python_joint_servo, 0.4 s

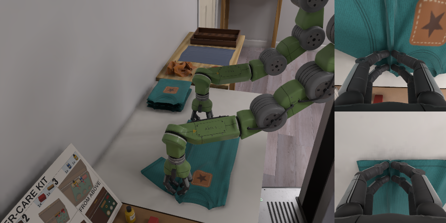R joints -9 -11 50 48 146 106 -10, 485 -132 15, 1 0 -100, -97 25 -1, 3, tips 18 -10 145, 18 9 145, -18 9 145, -18 -9 145. L joints 8 25 17 42 32 -101 9, 588 265 14, 0 0 -100, -97 25 0, 1, tips 19 8 145, 18 -9 145, -18 -9 145, -18 9 145. Torso joints 778. Base. Camera 538 1052 916, 8 -82 -57, -100 -6 -5
right.servo_j([-0.162, -0.185, 0.880, 0.841, 2.552, 1.854, -0.174])
right.gripper.move(0.003)
right.move_thumb(0.018, -0.010, 0.145)
right.move_index(0.018, 0.009, 0.145)
right.move_middle(-0.018, 0.009, 0.145)
right.move_ring(-0.018, -0.009, 0.145)
left.servo_j([0.135, 0.439, 0.298, 0.736, 0.552, -1.770, 0.161])
left.gripper.move(0.001)
left.move_thumb(0.019, 0.008, 0.145)
left.move_index(0.018, -0.009, 0.145)
left.move_middle(-0.018, -0.009, 0.145)
left.move_ring(-0.018, 0.009, 0.145)
torso.move(0.778)
base.move(0.000, 0.000, 0.000)

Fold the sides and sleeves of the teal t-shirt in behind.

right.servo_j([-0.163, -0.187, 0.877, 0.840, 2.555, 1.853, -0.172])
right.gripper.move(0.009)
right.move_thumb(0.018, -0.012, 0.146)
right.move_index(0.018, 0.013, 0.146)
right.move_middle(-0.018, 0.013, 0.146)
right.move_ring(-0.018, -0.011, 0.146)
left.servo_j([0.135, 0.432, 0.296, 0.738, 0.548, -1.767, 0.160])
left.gripper.move(0.008)
left.move_thumb(0.019, 0.011, 0.146)
left.move_index(0.018, -0.012, 0.146)
left.move_middle(-0.018, -0.011, 0.147)
left.move_ring(-0.018, 0.011, 0.146)
